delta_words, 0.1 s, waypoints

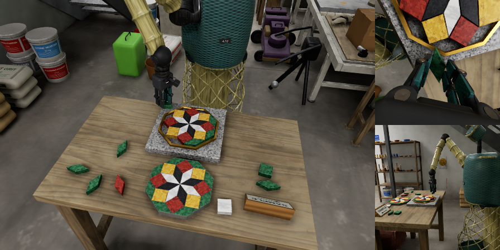R -107 751 952, -1 100 0, -71 -1 -70, 34. Base. Camera 852, 0 69 72, 100 -1 0

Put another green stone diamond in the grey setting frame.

R right 102 up 3 near 6 cw 7 close 10 B500500500
